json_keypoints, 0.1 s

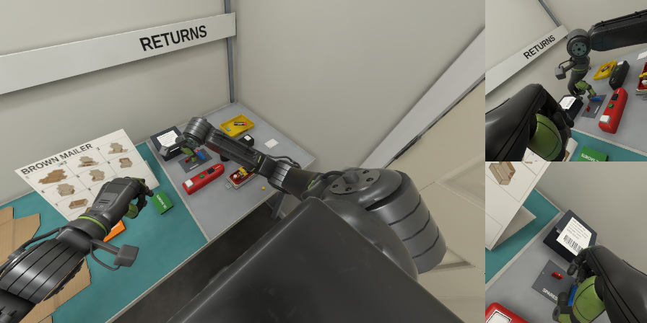R 555 -151 71, 1 2 -100, 100 7 1, 18, tips 17 24 106, 17 70 108, 6 43 74, -10 40 66, -22 39 60. L 406 15 180, 33 -35 -88, -63 61 -48, 0, tips 21 -44 80, 17 -47 124, 6 -44 74, -10 -40 66, -22 -38 60. Base. Head -39 52. Camera 82 -47 594, 48 -39 -78, -62 -78 0
{"right": {"points": [554.4, -153.2, 191.2, 536.5, -152.1, 71.1, 574.2, -149.4, 71.4], "thumb": [17.2, 23.9, 106.3], "index": [17.1, 70.2, 107.8], "middle": [5.8, 43.4, 74.0], "ring": [-9.9, 39.9, 65.9], "little": [-21.6, 38.8, 59.7]}, "left": {"points": [365.6, 57.1, 285.4, 399.4, 21.5, 175.5, 412.0, 9.4, 185.1], "thumb": [21.0, -43.8, 80.4], "index": [17.3, -47.4, 124.4], "middle": [6.1, -43.5, 74.1], "ring": [-10.1, -40.2, 66.1], "little": [-22.1, -38.5, 59.9]}, "base": [0.0, 0.0, 0.000], "head": [-0.673, 0.900]}

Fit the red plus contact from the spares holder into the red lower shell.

{"right": {"points": [554.3, -157.1, 188.9, 538.8, -146.5, 68.9, 576.0, -154.7, 69.4], "thumb": [17.1, 23.5, 106.9], "index": [17.2, 69.6, 107.8], "middle": [5.8, 43.4, 74.1], "ring": [-9.9, 39.8, 65.9], "little": [-21.4, 38.8, 59.8]}, "left": {"points": [365.5, 57.0, 285.4, 399.3, 21.4, 175.4, 412.0, 9.2, 185.1], "thumb": [21.2, -44.3, 80.5], "index": [17.0, -48.1, 124.9], "middle": [6.0, -43.3, 74.3], "ring": [-10.1, -40.3, 66.0], "little": [-22.3, -39.0, 60.7]}}
